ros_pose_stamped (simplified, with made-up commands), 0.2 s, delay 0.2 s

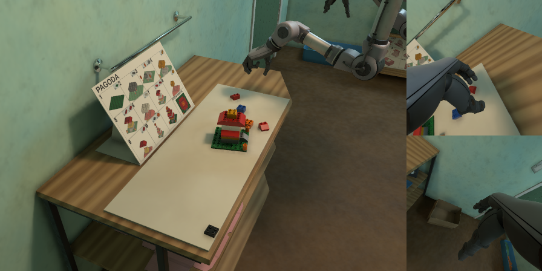R 401 -303 992, 1 -10 -100, 100 1 1, 96, tips 15 -12 123, 26 105 124, 5 106 125, -16 106 122, -40 102 103. L 460 309 883, 1 -3 -100, -95 -31 0, 52, tips 15 -13 124, 24 -80 125, 5 -80 125, -11 -40 66, -27 -38 59. Base. Camera -279 1539 1583, 52 -62 -59, -76 -64 0
right_pose: {position: {x: 0.4007, y: -0.3030, z: 0.9925}, orientation: {x: 0.703, y: 0.710, z: -0.031, w: 0.038}}
right_gripper: {position: 0.0960}
right_thumb: {thumb_x: 0.0150, thumb_y: -0.0121, thumb_z: 0.1230}
right_index: {index_x: 0.0259, index_y: 0.1055, index_z: 0.1244}
right_middle: {middle_x: 0.0050, middle_y: 0.1064, middle_z: 0.1253}
right_ring: {ring_x: -0.0161, ring_y: 0.1062, ring_z: 0.1217}
right_little: {little_x: -0.0397, little_y: 0.1020, little_z: 0.1032}
left_pose: {position: {x: 0.4598, y: 0.3085, z: 0.8828}, orientation: {x: 0.810, y: -0.587, z: 0.011, w: 0.010}}
left_gripper: {position: 0.0520}
left_thumb: {thumb_x: 0.0154, thumb_y: -0.0132, thumb_z: 0.1239}
left_index: {index_x: 0.0235, index_y: -0.0802, index_z: 0.1252}
left_middle: {middle_x: 0.0050, middle_y: -0.0801, middle_z: 0.1252}
left_ring: {ring_x: -0.0113, ring_y: -0.0401, ring_z: 0.0658}
left_little: {little_x: -0.0271, little_y: -0.0378, little_z: 0.0591}
base: {forward: 0.0000, left: 0.0000, turn_left: 0.000}

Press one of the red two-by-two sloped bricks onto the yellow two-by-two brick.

right_pose: {position: {x: 0.4008, y: -0.3032, z: 0.9925}, orientation: {x: 0.703, y: 0.710, z: -0.032, w: 0.037}}
right_thumb: {thumb_x: 0.0150, thumb_y: -0.0120, thumb_z: 0.1231}
right_index: {index_x: 0.0259, index_y: 0.1054, index_z: 0.1244}
right_middle: {middle_x: 0.0050, middle_y: 0.1063, middle_z: 0.1253}
right_ring: {ring_x: -0.0161, ring_y: 0.1062, ring_z: 0.1218}
left_pose: {position: {x: 0.4987, y: 0.3656, z: 0.8477}, orientation: {x: 0.954, y: -0.300, z: 0.002, w: 0.000}}
left_gripper: {position: 0.0523}
left_thumb: {thumb_x: 0.0155, thumb_y: -0.0132, thumb_z: 0.1239}
left_index: {index_x: 0.0238, index_y: -0.0806, index_z: 0.1248}
left_middle: {middle_x: 0.0050, middle_y: -0.0808, middle_z: 0.1251}
left_ring: {ring_x: -0.0114, ring_y: -0.0401, ring_z: 0.0659}
left_little: {little_x: -0.0274, little_y: -0.0381, little_z: 0.0590}
